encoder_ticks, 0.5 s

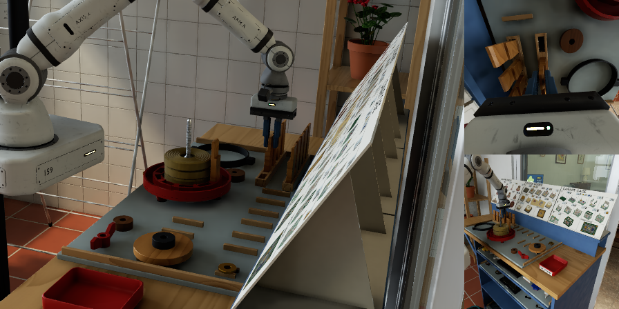R joints -33 43 86 0 51 -65, 574 338 108, 1 0 -100, -99 -15 -1, 13. Torso joints 549. Base. Camera 1111 -1098 604, -39 86 -33, 90 43 6
1668,2540,3022,2044,2625,1309,13,549,0,0,2048

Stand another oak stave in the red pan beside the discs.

1668,2528,3018,2045,2641,1309,0,549,0,0,2048
